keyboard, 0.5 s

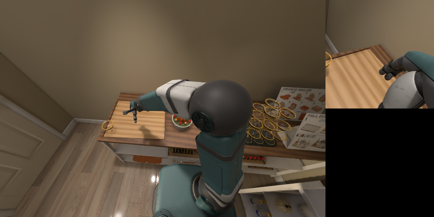R -188 565 420, -23 97 -10, -37 0 93, 96, tips 16 -10 124, 21 103 125, 4 104 126. Base. Camera 858, 0 77 64, 100 0 0

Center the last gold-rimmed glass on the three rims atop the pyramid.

> a121 f15 w15 q8 l1
